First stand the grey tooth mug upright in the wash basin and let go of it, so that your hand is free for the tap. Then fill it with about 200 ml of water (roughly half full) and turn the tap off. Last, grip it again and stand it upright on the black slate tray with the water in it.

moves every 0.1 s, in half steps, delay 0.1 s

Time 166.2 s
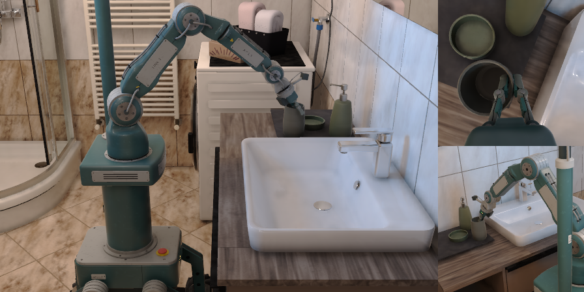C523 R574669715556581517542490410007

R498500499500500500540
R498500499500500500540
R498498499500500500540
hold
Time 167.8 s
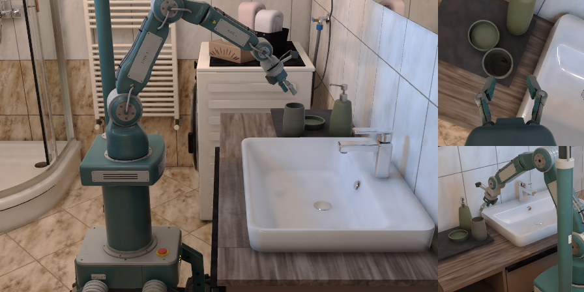C523 R562646712556581517542490410049

R491470496
R495486497
hold
hold
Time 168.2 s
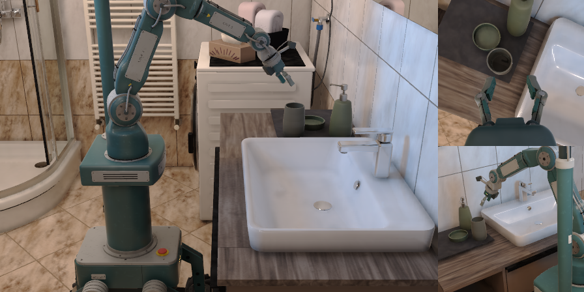C523 R560639711555582517542490410049

hold
hold
R497496497
hold
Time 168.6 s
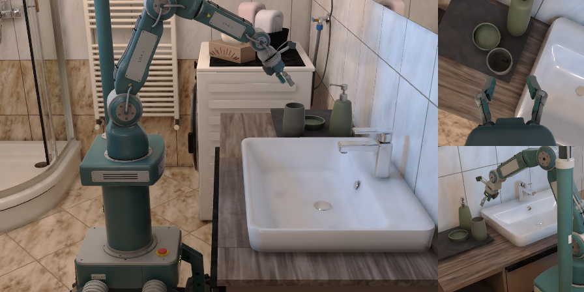C523 R560639711555582517542490410049

hold
hold
hold
hold
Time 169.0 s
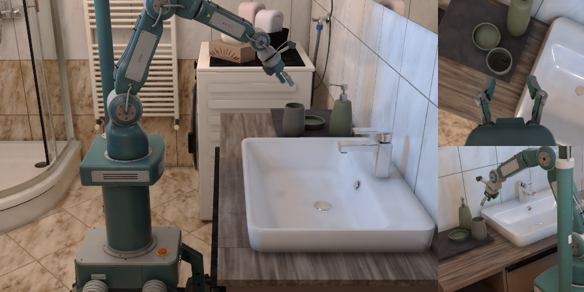C523 R560639711555582517542490410049

hold
hold
hold
R497496497
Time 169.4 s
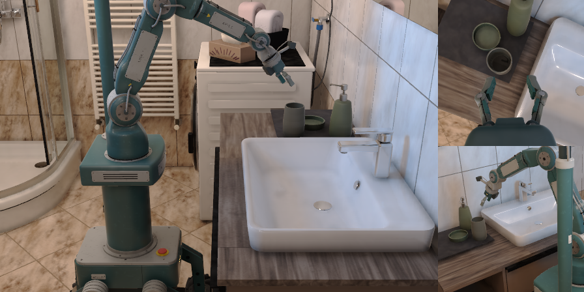C523 R560639711555582517542490410049

hold
hold
hold
hold
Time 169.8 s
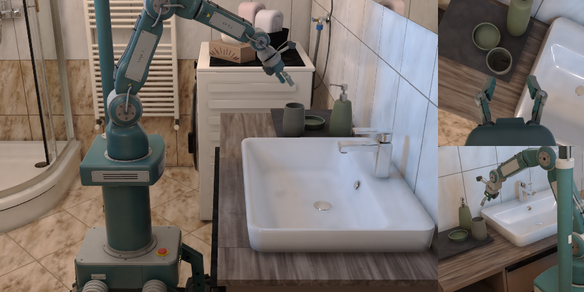C523 R560639711555582517542490410049

hold
hold
hold
hold
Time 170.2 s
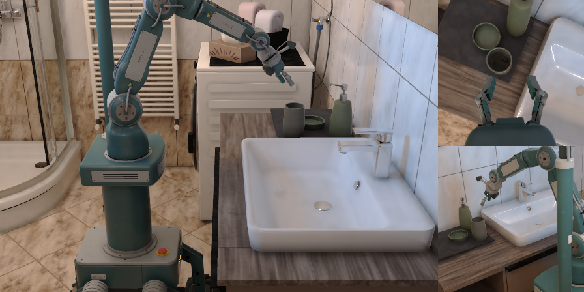C523 R560639711555582517542490410049

done
